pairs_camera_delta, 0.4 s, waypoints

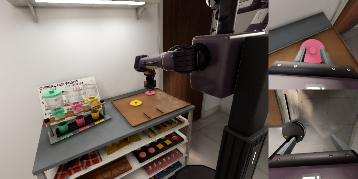R 704 -338 1113, 8 93 36, 85 -25 46, 110. L 158 -7 1349, 9 48 87, 100 -5 -7, 44. Base. Camera 1355, -8 -93 -36

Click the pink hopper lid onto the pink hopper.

R: position x=+0 y=+0 z=+0 | L: position x=+2 y=+25 z=+10 | base forward=+0 left=+0 turn_left=+0.0
